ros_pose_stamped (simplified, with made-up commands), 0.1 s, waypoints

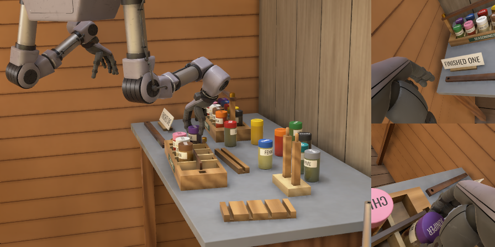R 369 -174 98, 1 1 -100, 21 98 1, 40, tips 14 18 124, 23 74 126, 5 73 125, -12 43 55, -28 40 51. L 385 300 266, 0 0 -100, -100 0 0, 96, tips 15 12 123, 26 -105 124, 5 -106 125, -16 -106 122, -40 -102 103. Base. Camera -1104 -1333 588, 75 61 -24, 63 -78 -3
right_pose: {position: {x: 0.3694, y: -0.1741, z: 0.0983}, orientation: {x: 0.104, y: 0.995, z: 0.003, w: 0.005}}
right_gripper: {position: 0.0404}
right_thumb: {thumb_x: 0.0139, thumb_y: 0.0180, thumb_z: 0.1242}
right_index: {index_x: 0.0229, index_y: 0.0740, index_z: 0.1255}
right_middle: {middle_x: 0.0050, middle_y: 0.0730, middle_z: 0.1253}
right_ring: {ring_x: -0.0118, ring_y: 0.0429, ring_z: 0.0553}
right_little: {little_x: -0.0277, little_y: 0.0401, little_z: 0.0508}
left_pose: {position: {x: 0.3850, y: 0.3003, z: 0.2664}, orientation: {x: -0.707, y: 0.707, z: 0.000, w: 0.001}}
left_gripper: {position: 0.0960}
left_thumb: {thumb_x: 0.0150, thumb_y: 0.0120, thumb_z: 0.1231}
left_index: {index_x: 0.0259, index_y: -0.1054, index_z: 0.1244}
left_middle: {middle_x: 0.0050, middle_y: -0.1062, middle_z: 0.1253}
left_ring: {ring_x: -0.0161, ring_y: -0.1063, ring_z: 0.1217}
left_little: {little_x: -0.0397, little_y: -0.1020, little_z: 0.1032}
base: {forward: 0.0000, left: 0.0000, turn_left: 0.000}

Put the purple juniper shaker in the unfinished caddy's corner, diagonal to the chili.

right_pose: {position: {x: 0.3690, y: -0.1742, z: 0.0933}, orientation: {x: 0.104, y: 0.995, z: 0.003, w: 0.007}}
right_gripper: {position: 0.0262}
right_thumb: {thumb_x: 0.0158, thumb_y: 0.0410, thumb_z: 0.1192}
right_index: {index_x: 0.0220, index_y: 0.0634, index_z: 0.1234}
right_middle: {middle_x: 0.0050, middle_y: 0.0623, middle_z: 0.1221}
right_ring: {ring_x: -0.0117, ring_y: 0.0429, ring_z: 0.0552}
right_little: {little_x: -0.0275, little_y: 0.0402, little_z: 0.0507}
left_pose: {position: {x: 0.3847, y: 0.3001, z: 0.2667}, orientation: {x: -0.707, y: 0.707, z: 0.000, w: 0.001}}
left_thumb: {thumb_x: 0.0150, thumb_y: 0.0119, thumb_z: 0.1231}
base: {forward: 0.0002, left: -0.0002, turn_left: 0.000}
